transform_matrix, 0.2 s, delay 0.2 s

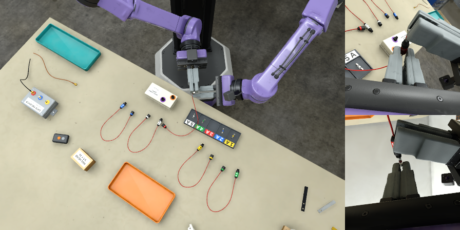R 548 -45 166, 99 1 -14, -1 100 -2, 4. L 538 -34 114, -17 -91 -37, -91 0 42, 9. Camera 931 -85 955, -35 -4 -93, 4 100 -6
right matrix: -0.144 -0.011 0.989 0.548 -0.018 1.000 0.009 -0.045 -0.989 -0.017 -0.145 0.166; gripper: 0.004
left matrix: 0.386 -0.906 -0.173 0.538 -0.404 0.002 -0.915 -0.034 0.829 0.423 -0.365 0.114; gripper: 0.009

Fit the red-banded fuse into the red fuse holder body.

right matrix: -0.145 -0.011 0.989 0.547 -0.018 1.000 0.009 -0.045 -0.989 -0.016 -0.145 0.164; gripper: 0.000
left gripper: 0.000
